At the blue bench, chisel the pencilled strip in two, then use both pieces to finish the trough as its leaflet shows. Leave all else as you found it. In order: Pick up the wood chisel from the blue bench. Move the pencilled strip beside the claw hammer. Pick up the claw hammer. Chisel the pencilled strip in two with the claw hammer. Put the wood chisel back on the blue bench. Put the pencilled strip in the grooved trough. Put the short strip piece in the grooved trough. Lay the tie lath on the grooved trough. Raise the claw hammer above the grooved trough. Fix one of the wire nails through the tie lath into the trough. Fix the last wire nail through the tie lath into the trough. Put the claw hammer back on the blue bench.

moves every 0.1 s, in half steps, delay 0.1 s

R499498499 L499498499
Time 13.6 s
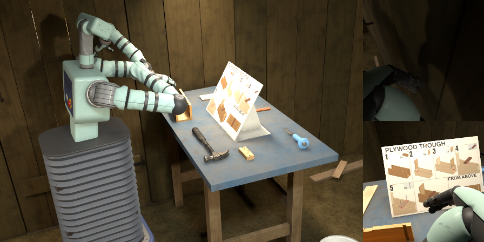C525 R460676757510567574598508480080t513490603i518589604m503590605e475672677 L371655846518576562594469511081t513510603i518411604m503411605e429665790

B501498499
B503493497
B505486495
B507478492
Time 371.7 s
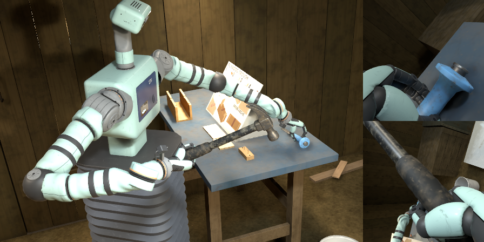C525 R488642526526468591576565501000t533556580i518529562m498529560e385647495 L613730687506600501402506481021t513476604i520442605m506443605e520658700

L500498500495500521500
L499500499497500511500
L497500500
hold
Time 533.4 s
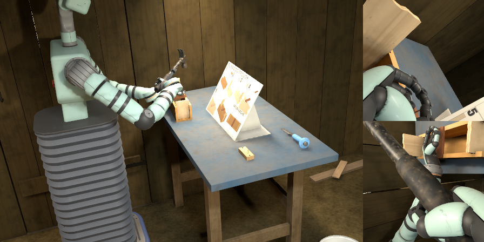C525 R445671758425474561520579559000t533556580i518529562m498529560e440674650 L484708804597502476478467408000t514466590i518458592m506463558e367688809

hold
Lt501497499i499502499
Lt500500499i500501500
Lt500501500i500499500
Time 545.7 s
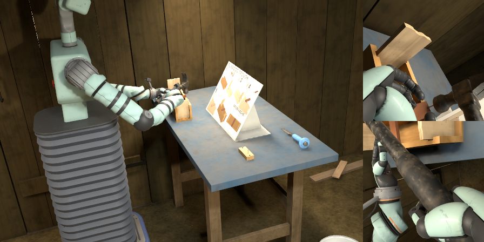C525 R444698757428479567506593535000t532556580i518529562m498529560e439676654 L469704801597502476478467408012t515478591i515443592m505463563e353688812

R494230500581498452500e512484483
R496234499584498452500
R496302496567498463500
R499392499541500479500
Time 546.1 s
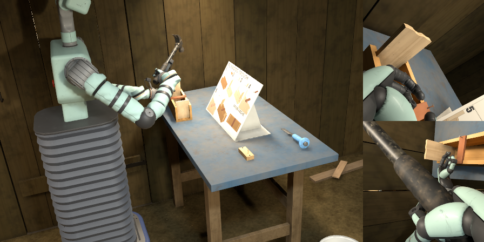C525 R444652757421473555528564571000t533555580i518529562m498529559e442672651 L469703801597501476478467408012t515478591i515443592m505463563e353688812

R501572499484502510500
R500742497430502537500
R497818494404502551500e472532500
R496782493413502543500
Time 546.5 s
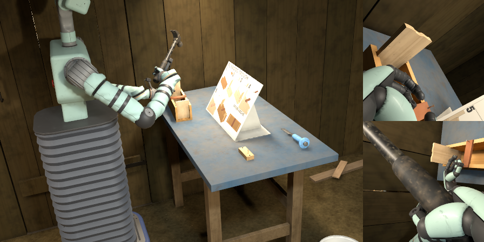C525 R444666757423474559524573564000t532555580i518529562m498529559e441674650 L469704801597502476478467408012t515478591i515443592m505463563e353688812

R494552497483500503500
R496316501554500464500
R494230500580498453500
R496238499584498452500e514486514
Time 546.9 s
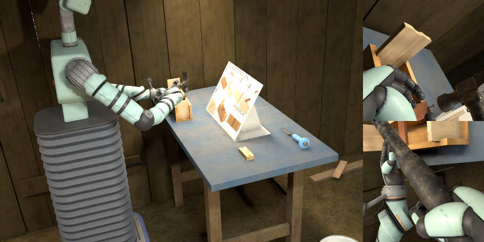C525 R444681757427477564515586549000t534555579i518530563m499528561e440675650 L469704801597502476478467408012t515478591i515443592m505463563e353688812

R496304496567498463500e507494533
R500390497541498479500e504498524
R500570500484500510500
R499744499430502537500
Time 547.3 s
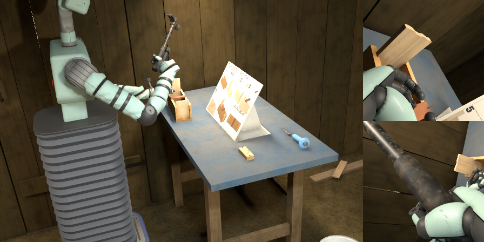C525 R443639757419471551532551580000t532555580i518529562m498529560e443671653 L469704801597501476478467408012t515478591i515443592m505463563e353688812

R497818494406502550500
R497780491413502543500
R496552496483502503500e493506507
R494334500549500467500
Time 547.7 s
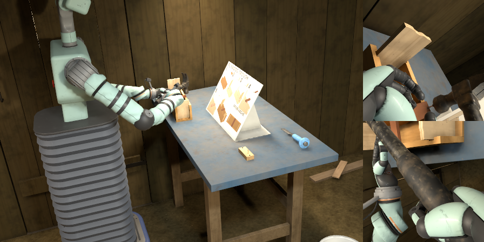C525 R444698757428480567506593535000t532556580i518529562m498529560e439676653 L469704801597502476478467408012t515478591i515443592m505463563e353688812

R494334497547498468500
R496428496527498482500
R497488497
hold
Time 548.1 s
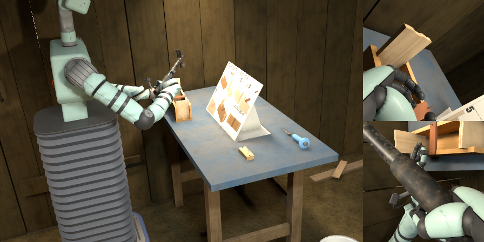C525 R443674757425476561520581555000t532556580i518529562m498529559e440674649 L469704801597501476478467408012t515478591i515443592m505463563e353688812

R500480500510500493500
R496422499529500483500
R496358499550500471500
R496330499561500466500
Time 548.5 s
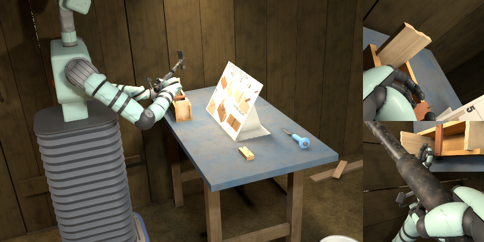C525 R444668757424474560521577560000t533556580i518529562m498529560e441674649 L469704801597502476478467408012t515478591i515443592m505463563e353688812

R496362499553498471500
R499540499496500501500e484520501
R499730499436502534500e468536481
R499820496404502551500
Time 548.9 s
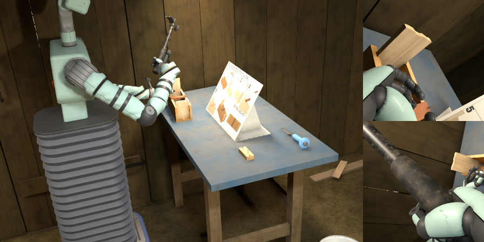C525 R443650757420472554530559575000t532555580i517529562m498529559e442673651 L469704801597501476478467408012t515478591i515443592m505463563e353688812

R497786494412502544500
R496552496483502503500
R494320497554500464500e503494466
R496232499580498453500e510486479
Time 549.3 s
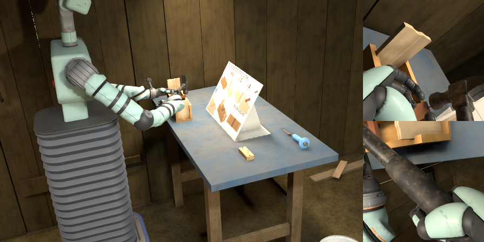C525 R444697757428479566509592539000t532556580i517529562m498529560e438676653 L470704801597502476478467408012t515478591i515443592m505463563e353688812

R496236499584498452500
R494302497567498463500
R499392499540500478500
R501572499484502510500
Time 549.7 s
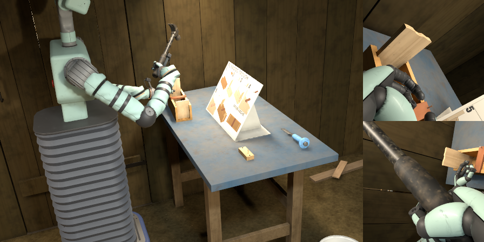C525 R443645757420472552531555577000t533555580i518529562m498529559e443672652 L469704801597501476478467408012t515478591i515443592m505463563e353688812

R500742497432502539500
R497818494404502551500e473530504
R496782493413502543500
R493550496483500503500
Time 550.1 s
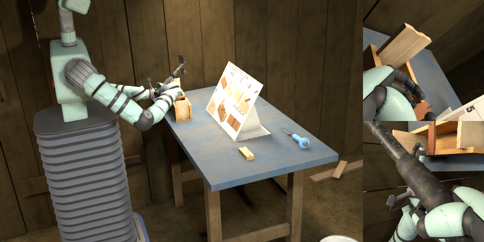C525 R444687757427477564514587548000t533556580i518529562m498529560e439676651 L469704801597502476478467408012t515478591i515443592m505463563e353688812

R494318500554500464500
R497230500580498453500
R497236500584498452500e513486513
R496304496567498463500e507496530
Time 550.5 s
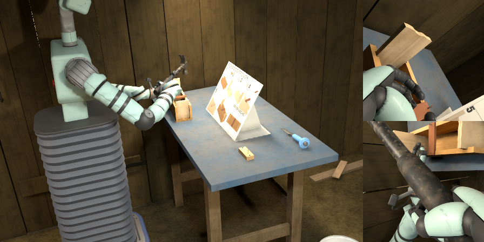C525 R444668758424474560522576561000t533555580i518529562m498529560e441673649 L469704801597501476478467408012t515478591i515443592m505463563e353688812

R499392499541498479500e502498523
R500572500484500510500e485516490
R500742497430502537500e472528474
R499818493404502551500
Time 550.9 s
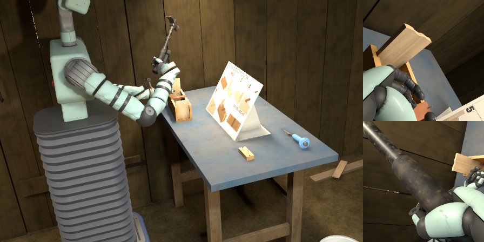C525 R444650757420472554530559575000t532555580i517529562m498529559e441673652 L469704801597501476478467408012t515478591i515443592m505463563e353688812

R496782493412502544500
R496552496483500503500
R496318501556500463500
R496230501581498452500e512488478
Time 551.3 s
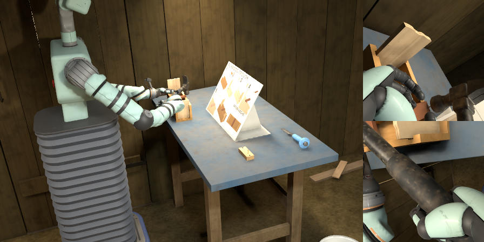C525 R444697757428479566509592538000t532556580i517529562m498530560e438676653 L469704801597502476478467408012t515478591i515443592m505463563e353688812

R496236499584498452500e511490511
R496304496567498463500e511492526
R499390499540498481500e505494520
R500572500484500510500
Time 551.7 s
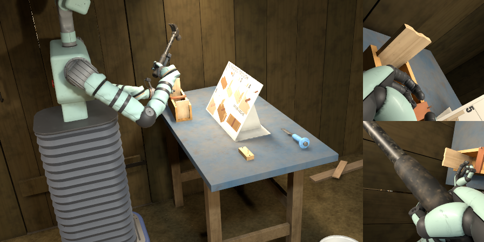C525 R443646757420472552531555577000t532555580i518529562m498529560e442672652 L469703801597501476478467408012t515478591i515443592m505463563e353688812

R499742499430502537500
R499818493404504551500
R497780491413502543500
R496552496483500503500e494506508
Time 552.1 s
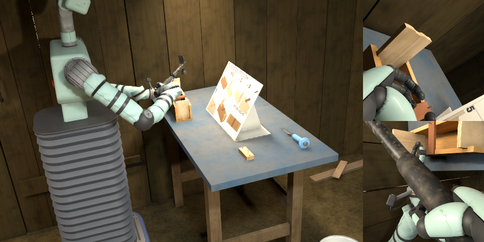C525 R444686757427476564513587548000t533555580i518529562m498529560e439675651 L469704801597502476478467408012t515478591i515443592m505463563e353688812

R494318500554500464500
R496230501581498452500
R496236499584498452500
R496304496567498463500
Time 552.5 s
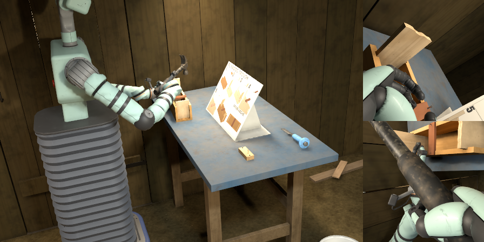C525 R444668758424474560522576561000t533555580i518529562m498529560e441674649 L469704801597501476478467408012t515478591i515443592m505463563e353688812

R499390499541498479500
R500570500484500510500e480524494
R499742499430502537500e466538480
R497818494404504551500e475528502
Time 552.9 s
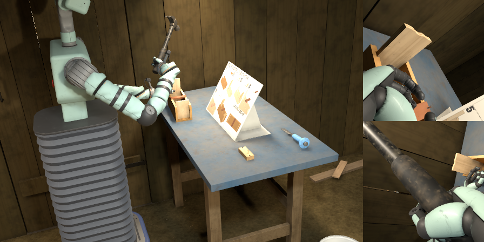C525 R444650757420472554530559575000t532555580i517529562m498529559e442672651 L469704801597502476478467408012t515478591i515443592m505463563e353688812

R497784491413502543500
R496550496483500503500
R496316501554500464500
R494230500581498452500
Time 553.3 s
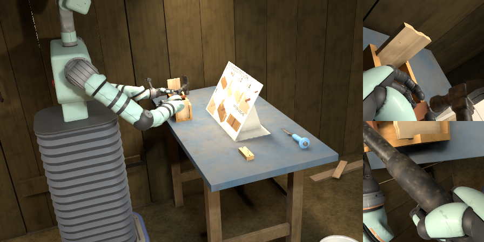C525 R444697757428479566509592538000t532556580i517529562m498530560e438676653 L469704801597502476478467408012t515478591i515443592m505463563e353688812

R496236499584498452500e513488510
R496302496567498463500e507496530
R499390499541498479500e502498523
R500572500484500510500e485516490
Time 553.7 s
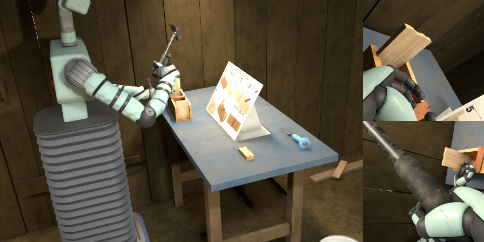C525 R443646757420472553531556577000t532555580i518529562m498529560e443672652 L469704801597501476478467408012t515478591i515443592m505463563e353688812

R500742497430502537500e472530474
R499816493406504550500e477528500
R496782493413502543500e490514538
R494552497483500503500e500500506
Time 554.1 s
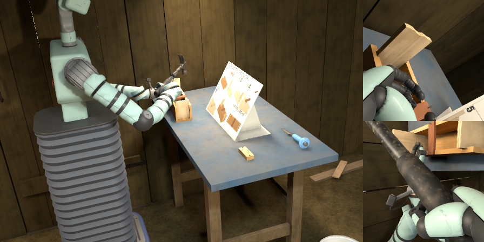C525 R444686757426477564514587548000t533555580i518529562m498529560e438676651 L469704801597502476478467408012t515478591i515443592m505463563e353688812

R494334500549500467500e506490466
R494336497547498468500e509488475
R496426496527498482500e502496493
Re497504500
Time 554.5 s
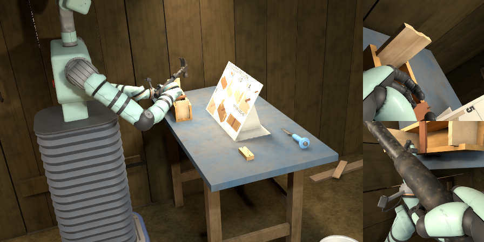C525 R444678757425477562519583553000t532556580i518529562m498529560e440675650 L469704801597501476478467408012t515478591i515443592m505463563e353688812

hold
R500482500510500493500
R497420500529500483500
R496354499550500471500
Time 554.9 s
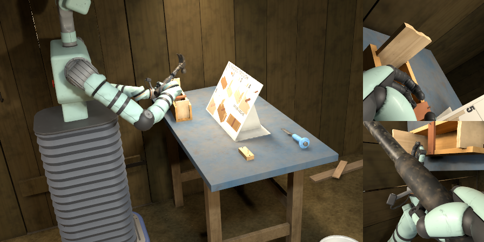C525 R444676757425476561519581556000t533556580i518529562m498529560e440675649 L469704801597502476478467408012t515478591i515443592m505463563e353688812

R494326500561500466500
R496358499553498471500
R497538497496500501500
R499728499436502534500
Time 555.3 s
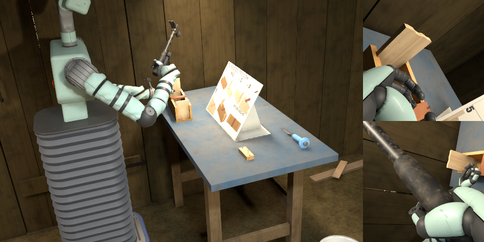C525 R443644757419471552532553579000t533555580i518529562m498529560e443671652 L469704801597501476478467408012t515478591i515443592m505463563e353688812

R500814494406502550500e472532508
R499790493412502544500e482520545
R494570497477500505500e496504510
R494330500550500465500e506492463
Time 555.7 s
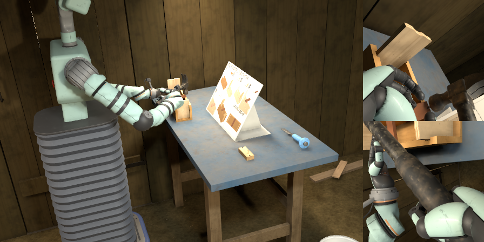C525 R444701757428480567506593535000t532555580i518529562m498529560e438677655 L469704801597502476478467408012t515478591i515443592m505463563e353688812

R494234500580500453500e515482469
R496234499584498452500
R496298496568498461500
R500378497546498478500
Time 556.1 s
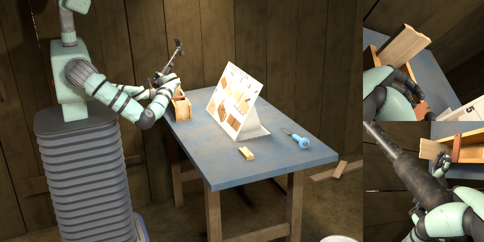C525 R443657757422473556528565570000t533555580i518529562m498529560e441673650 L469703801597501476478467408012t515478591i515443592m505463563e353688812

R501552499491500508500
R499728499434502536500
R497808494407502548500e472532502
R499798493407502545500e482522545
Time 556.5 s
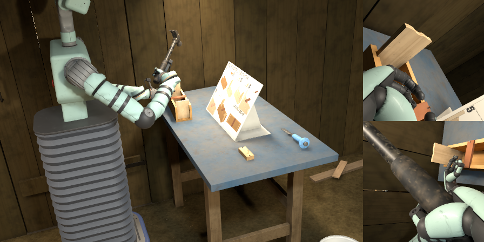C525 R443667758423473558524572565000t532555580i518529562m498529559e440674650 L469704801597502476478467408012t515478591i515443592m505463563e353688812

R496594496470502509500e497506517
R494346500547500468500
R496236501577498453500
R496230499584498452500
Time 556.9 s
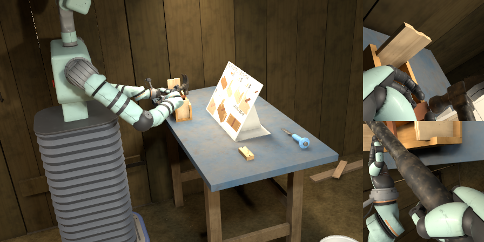C525 R444688757427477564514587547000t534555580i518530563m499528561e439676651 L469704801597502476478467408012t515478591i515443592m505463563e353688812

R496290496571498461500
R497362497550498474500
R500534500497500503500
R499716499440502533500e468536481
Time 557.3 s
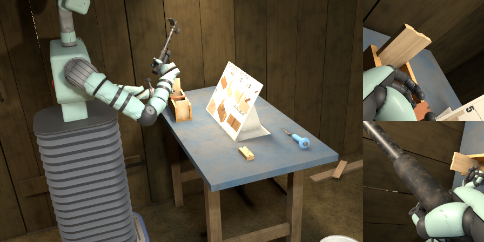C525 R443643757419472551532551580000t533555580i518529562m498529560e443671652 L469704801597501476478467408012t515478591i515443592m505463563e353688812

R499804493409504550500
R499806493405502548500
R496620496463500514500
R494366500540500472500
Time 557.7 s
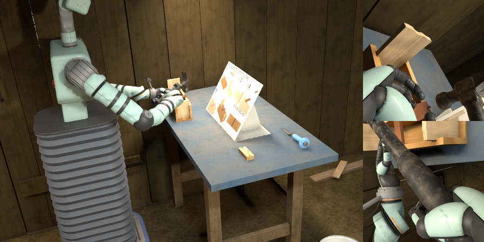C525 R444700757428479566507593536000t532556580i518529562m498529560e439676654 L469704801597502476478467408012t515478591i515443592m505463563e353688812

R496242501576498454500e509486469
R496228499586498450500e511488500
R494282497574498459500e511490520
R497352497551498472500e509492527
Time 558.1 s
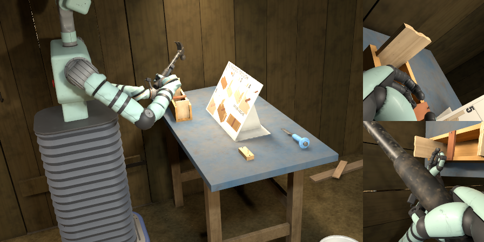C525 R444659758422473557527568569000t533555580i518529562m498529560e441673650 L469704801597501476478467408012t515478591i515443592m505463563e353688812

R501514499501500501500e490510498
R500702497444502532500e473526476
R499800496412502547500
R497814494405502548500
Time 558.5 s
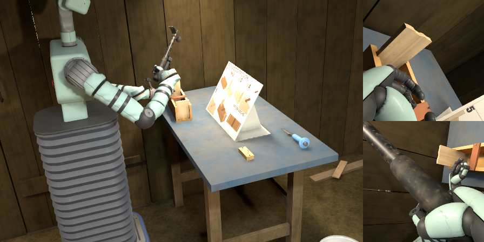C525 R444663757423473557526569568000t532555580i517529562m498529559e440674650 L469704801597501476478467408012t515478591i515443592m505463563e353688812

R497642494456502518500
R496388499531500475500
R493316498553498465500
R494394497533498476500
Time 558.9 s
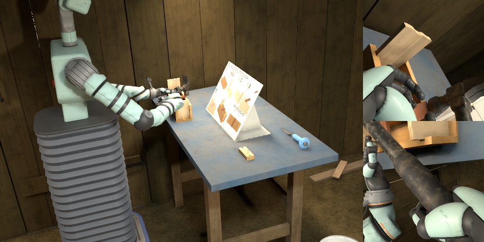C525 R444690757427478565512589544000t533555580i518530563m498529561e439675651 L469704801597502476478467408012t515478591i515443592m505463563e353688812

R496472496
R500496497506500497500
hold
hold
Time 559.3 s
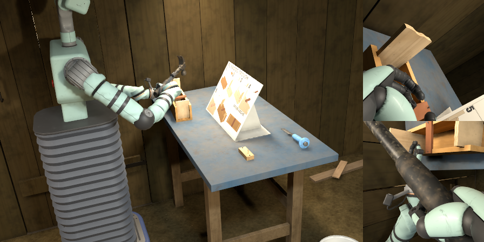C525 R443678757425476562519582554000t533555580i518529562m498529560e440674649 L469704801597502476478467408012t515478591i515443592m505463563e353688812

R497446500521498488500
R497372500546498475500e496506510
R499328501561498468500e501504521
R499322501567498468500e509494533
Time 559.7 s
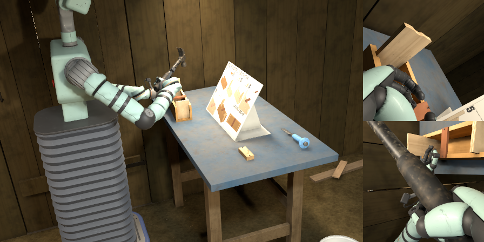C525 R444665757423473558523573565000t533555580i518529563m498528560e441674650 L469704801597502476478467408012t515478591i515443592m505463563e353688812

R500454500526500489500
R499662499459502523500
R497792494416502545500
R499818493403502549500e481522532
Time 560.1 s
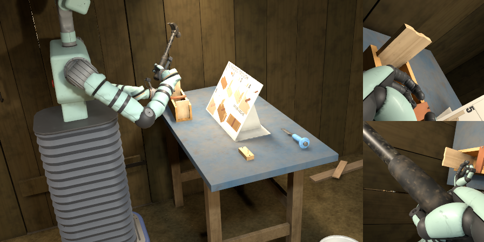C525 R444661758422470555526565571000t532555580i517529562m498529559e440674651 L469704801597501476478467408012t515478591i515443592m505463563e353688812

R499670493e492510530
R496414499524500479500e503494480
R494258503571500456500
R494224500586498450500
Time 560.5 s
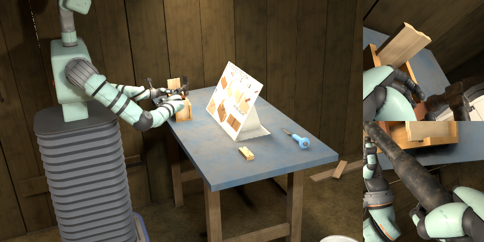C525 R445692758428476565511588546000t533555580i518529563m498528560e438677652 L469704801597502476478467408012t515478591i515443592m505463563e353688812

R494270497576498457500
R497338497557498470500
R501478499514500495500
R500668497456502526500e473530481
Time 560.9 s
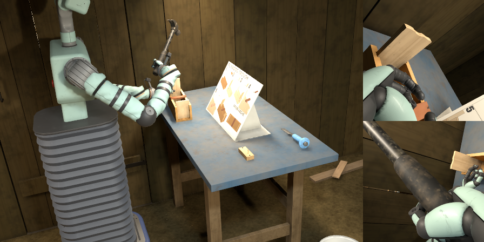C525 R444643757419470550531550581000t533555580i518529562m498529560e443671653 L469704801597501476478467408012t515478591i515443592m505463563e353688812

R499788496416502545500e469534488
R497816494403502549500e483520528
R496690493440500527500
R494436497519500485500
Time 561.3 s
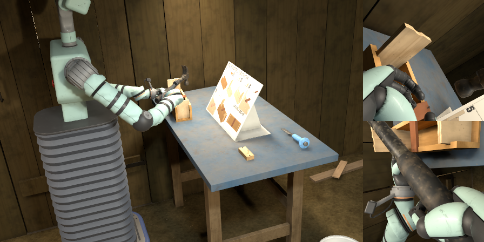C525 R445696758428476565509590543000t533555580i518529562m498529560e438677653 L469704801597502476478467408012t515478591i515443592m505463563e353688812

R494266503570500457500
R496222501584498449500
R496262499577498456500e514488520
R497330497558498468500
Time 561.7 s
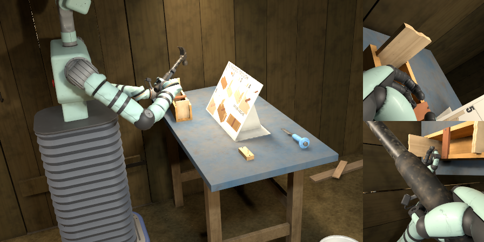C525 R444663758423471557524569568000t533555580i518529562m498529560e441673650 L469704801597501476478467408012t515478591i515443592m505463563e353688812

R500458497520500492500
R500648497460500522500
R499780496419502543500
R499814493404502551500
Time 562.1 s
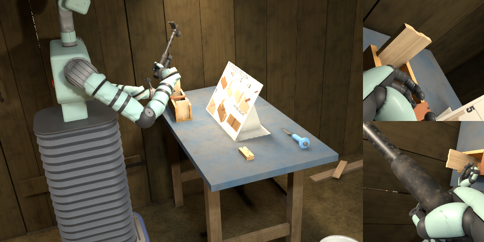C525 R444658758421470554527563573000t532555580i517529562m498529559e440674651 L469704801597502476478467408012t515478591i515443592m505463563e353688812

R496710493434502530500
R496464499510500487500e499500493
R497278503566498459500e506490469
R496224501583498450500
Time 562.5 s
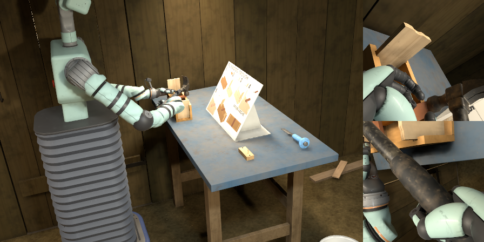C525 R444695757428476565510589544000t533555580i518529562m498529560e438677652 L469704801597502476478467408012t515478591i515443592m505463563e353688812

R496254499581498455500
R497322497561498468500
R499438499526500489500
R499630499466502519500
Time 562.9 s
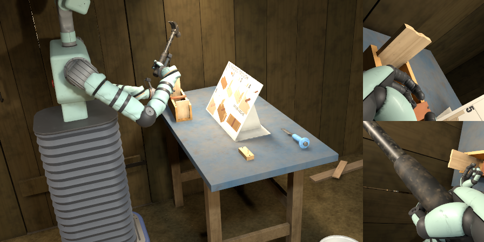C525 R444645757419470550531551580000t532555580i518529562m498529560e443672653 L469704801597501476478467408012t515478591i515443592m505463563e353688812

R499772496422502543500e472532483
R499816493406502550500e477526519
R496732493427500534500e492510541
R494488497503500492500e503496497
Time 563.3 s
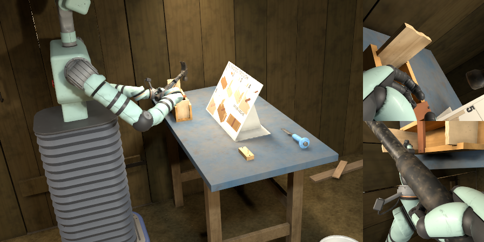C525 R445693758428475564510588546000t533555580i518529563m498528560e438677653 L469704801597502476478467408012t515478591i515443592m505463563e353688812

R494320500554500464500e509490463
R496350499543500470500
R496444496
R499490496507498496500
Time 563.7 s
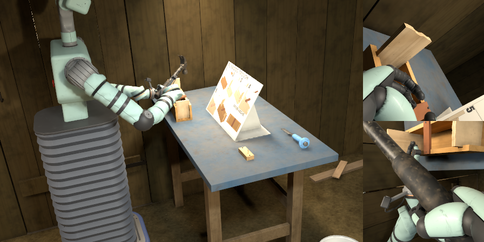C525 R444678758425474561519580557000t532555580i518529562m498529560e439675650 L469704801597501476478467408012t515478591i515443592m505463563e353688812

hold
hold
R496420501530500482500
R496344501553500471500
